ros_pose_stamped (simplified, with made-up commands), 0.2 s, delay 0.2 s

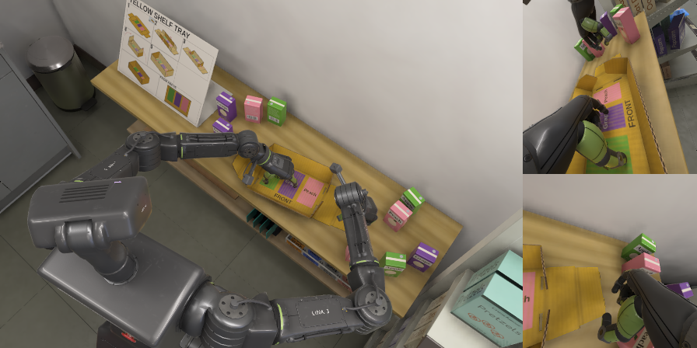R 528 -327 857, -19 17 -97, 73 -63 -25, 25, tips 16 20 107, 16 75 108, 6 44 73, -10 40 65, -21 39 58. L 541 -76 816, 1 1 -100, -34 94 1, 54, tips 15 0 124, 13 -95 125, 6 -44 72, -10 -41 64, -21 -39 58. Base. Camera -56 -364 2116, 41 24 -88, 49 -87 -1
right_pose: {position: {x: 0.5277, y: -0.3275, z: 0.8569}, orientation: {x: -0.902, y: -0.413, z: 0.050, w: 0.115}}
right_gripper: {position: 0.0246}
right_thumb: {thumb_x: 0.0158, thumb_y: 0.0197, thumb_z: 0.1069}
right_index: {index_x: 0.0162, index_y: 0.0747, index_z: 0.1080}
right_middle: {middle_x: 0.0064, middle_y: 0.0439, middle_z: 0.0728}
right_ring: {ring_x: -0.0100, ring_y: 0.0404, ring_z: 0.0650}
right_little: {little_x: -0.0213, little_y: 0.0392, little_z: 0.0584}
left_pose: {position: {x: 0.5415, y: -0.0761, z: 0.8160}, orientation: {x: -0.171, y: 0.985, z: 0.004, w: 0.006}}
left_gripper: {position: 0.0539}
left_thumb: {thumb_x: 0.0148, thumb_y: -0.0005, thumb_z: 0.1245}
left_index: {index_x: 0.0132, index_y: -0.0953, index_z: 0.1248}
left_middle: {middle_x: 0.0063, middle_y: -0.0435, middle_z: 0.0723}
left_ring: {ring_x: -0.0101, ring_y: -0.0407, ring_z: 0.0645}
left_little: {little_x: -0.0215, little_y: -0.0394, little_z: 0.0582}
base: {forward: 0.0000, left: 0.0000, turn_left: 0.000}

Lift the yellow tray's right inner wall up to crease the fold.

right_pose: {position: {x: 0.5281, y: -0.3288, z: 0.8039}, orientation: {x: -0.912, y: -0.382, z: 0.057, w: 0.138}}
right_gripper: {position: 0.0297}
right_thumb: {thumb_x: 0.0158, thumb_y: 0.0160, thumb_z: 0.1068}
right_index: {index_x: 0.0162, index_y: 0.0775, index_z: 0.1074}
right_middle: {middle_x: 0.0063, middle_y: 0.0440, middle_z: 0.0747}
right_ring: {ring_x: -0.0097, ring_y: 0.0405, ring_z: 0.0658}
right_little: {little_x: -0.0209, little_y: 0.0392, little_z: 0.0586}
left_pose: {position: {x: 0.5373, y: -0.0705, z: 0.7970}, orientation: {x: -0.170, y: 0.985, z: 0.020, w: 0.000}}
left_gripper: {position: 0.0527}
left_thumb: {thumb_x: 0.0153, thumb_y: -0.0009, thumb_z: 0.1248}
left_index: {index_x: 0.0151, index_y: -0.0932, index_z: 0.1256}
left_middle: {middle_x: 0.0063, middle_y: -0.0435, middle_z: 0.0717}
left_ring: {ring_x: -0.0102, ring_y: -0.0408, ring_z: 0.0641}
left_little: {little_x: -0.0211, little_y: -0.0394, little_z: 0.0580}
base: {forward: 0.0000, left: -0.0001, turn_left: 0.000}
